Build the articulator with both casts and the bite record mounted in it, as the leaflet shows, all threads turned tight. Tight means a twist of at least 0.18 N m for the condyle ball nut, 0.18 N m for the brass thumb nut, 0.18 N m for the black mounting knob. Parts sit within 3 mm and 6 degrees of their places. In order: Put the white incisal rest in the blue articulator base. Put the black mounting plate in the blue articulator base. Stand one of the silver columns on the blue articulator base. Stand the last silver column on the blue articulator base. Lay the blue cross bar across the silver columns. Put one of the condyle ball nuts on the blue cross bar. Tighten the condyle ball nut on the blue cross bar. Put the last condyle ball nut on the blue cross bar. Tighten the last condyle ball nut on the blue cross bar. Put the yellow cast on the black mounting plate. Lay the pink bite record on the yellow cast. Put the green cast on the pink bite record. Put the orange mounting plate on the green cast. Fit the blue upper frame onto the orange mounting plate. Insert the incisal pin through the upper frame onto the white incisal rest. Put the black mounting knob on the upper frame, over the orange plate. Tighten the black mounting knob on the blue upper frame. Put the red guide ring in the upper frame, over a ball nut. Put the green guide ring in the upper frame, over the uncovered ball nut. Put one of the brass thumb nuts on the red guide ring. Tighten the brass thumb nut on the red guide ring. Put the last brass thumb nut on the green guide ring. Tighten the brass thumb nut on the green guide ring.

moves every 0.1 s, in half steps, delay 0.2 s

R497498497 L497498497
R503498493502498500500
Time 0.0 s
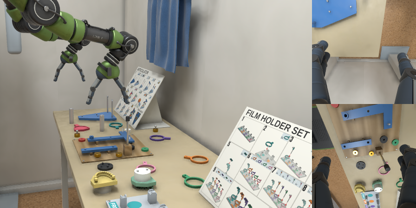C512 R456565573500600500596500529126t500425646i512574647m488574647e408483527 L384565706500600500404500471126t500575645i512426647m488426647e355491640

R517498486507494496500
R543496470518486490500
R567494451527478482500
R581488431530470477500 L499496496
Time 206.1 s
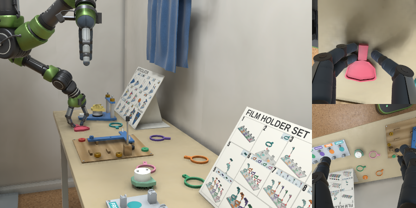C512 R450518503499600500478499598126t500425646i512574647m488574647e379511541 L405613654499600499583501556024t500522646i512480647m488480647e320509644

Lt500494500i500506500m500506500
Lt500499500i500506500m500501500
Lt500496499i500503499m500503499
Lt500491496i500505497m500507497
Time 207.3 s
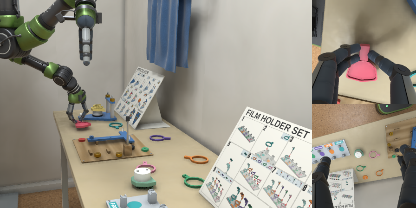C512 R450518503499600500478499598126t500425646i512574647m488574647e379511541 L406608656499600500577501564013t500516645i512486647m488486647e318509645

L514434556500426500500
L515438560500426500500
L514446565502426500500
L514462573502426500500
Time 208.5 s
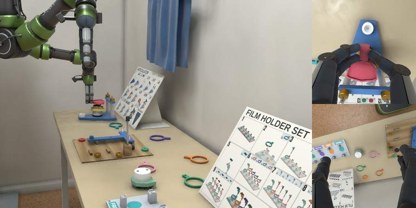C512 R451518503499600500478499598126t500425646i512574647m488574647e379511541 L413591691501600499467501594013t500516645i512486647m488486647e340511645

L498508500
hold
hold
hold
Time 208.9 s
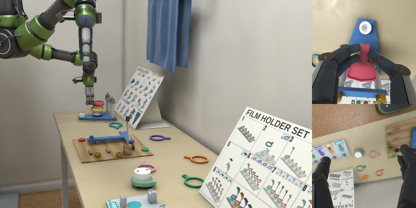C512 R450518503499600500478499598126t500425646i512574647m488574647e379511541 L412593693501600499464501593013t500516645i512486647m488486647e342511646

L500502498498500498500
L500504498495500495500
L500506498
L498506498
L498508500
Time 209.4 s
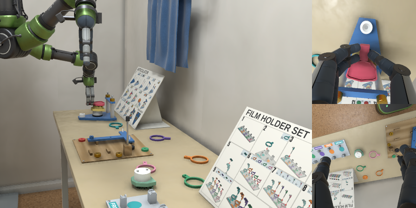C512 R451518503499600500478499598126t500425646i512574647m488574647e379511541 L413594692502600497464504593013t500516645i512486647m488486647e342511646

L498508500
hold
hold
L498500500t500488496m500512495
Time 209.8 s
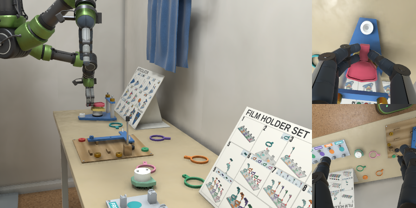C512 R450518503499600500478499598126t500425646i512574647m488574647e379511541 L413595692503600497464504593013t500516645i512486647m488486647e342511646

hold
hold
Lt500494498i500505498m500506498
Lt500500499i500499500m500500501
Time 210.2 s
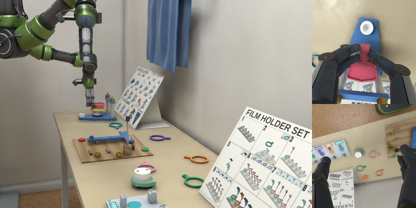C512 R450518503499600500478499598126t500425646i512574647m488574647e379511541 L413596692503600497464504593013t500516645i512486647m488486647e342511646

Lt500501500i500498500m500498500
Lt500502500i500497500m500497500
Lt500503500i500496500m500496500
Lt500507500i500493500m500492500
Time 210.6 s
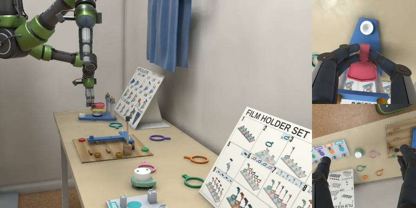C512 R450518503499600500478499598126t500425646i512574647m488574647e379511541 L413596692503600497464504593016t500517645i512484647m488484647e342511646

Lt500506500
Lm500496499
hold
hold
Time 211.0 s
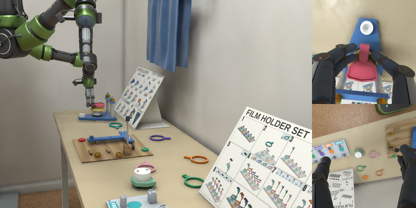C512 R450518503499600500478499598126t500425646i512574647m488574647e379511541 L413596692503600497464504593029t500524645i512478647m488477647e342511646

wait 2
L498478500t500509500i500492500m500491500
L499458494t500517500i500483500m500483500
L500452471500498500500t500516500i500484500m500484500
L501460440
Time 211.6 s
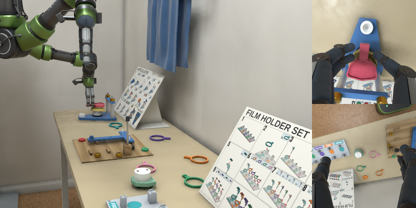C512 R451518503499600500478499598126t500425646i512574647m488574647e379511541 L413594692503600497464504593039t500529645i512473647m488473647e342511646

L503478409498496500500
L506494386498494500500
L506506374
L507508370500496500500
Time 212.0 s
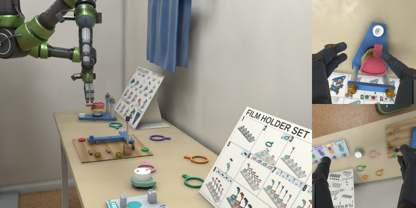C512 R450518503499600500478499598126t500425646i512574647m488574647e379511541 L413587681503600497462504592065t500542645i512460647m488460646e338511645

L507508370
L507508370498498500500
L506508368
L506510368
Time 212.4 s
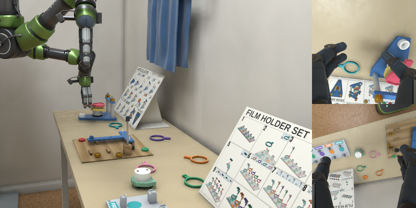C512 R451518503499600500478499598126t500425646i512574647m488574647e379511541 L415589658503600498460503592065t500542645i512459647m488459646e336511645

L506510368
L507508370
L507508372498498502500
L506508378498496502500
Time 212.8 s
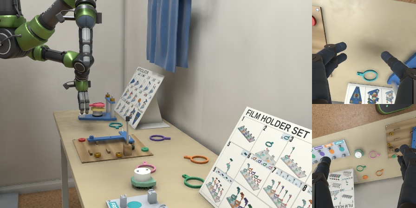C512 R451518503499600500478499598126t500425646i512574647m488574647e379511541 L416590634503600498460503591065t500542645i512459647m488459646e341511643

L504506395498494502500
L503504420
L502502453
hold
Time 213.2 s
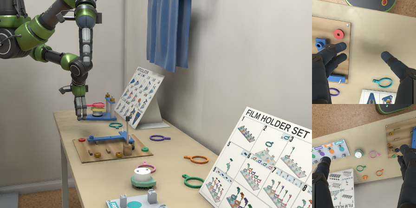C512 R451518502499600500478499598126t500425646i512574647m488574647e379511541 L418592614502600498457502590065t500542645i512459647m488459646e350510638

hold
hold
hold
hold
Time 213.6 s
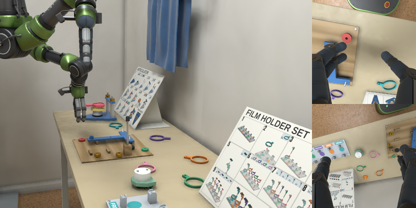C512 R451518502499600501478499598126t500425646i512574647m488574647e379511541 L418592609502600498457503590065t500542645i512459647m488459646e353509635

B501496500
B502490500
B504484500
B506477500
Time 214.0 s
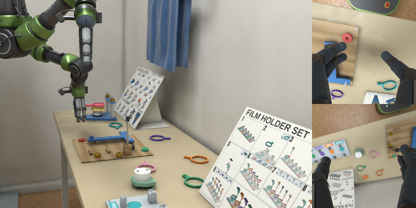C512 R451518502499600500478500598126t500425646i512574647m488574647e379511540 L418592609502600497457503590065t500542645i512459647m488459646e354509635

B507470501
B508464501
B510459500
B511454500
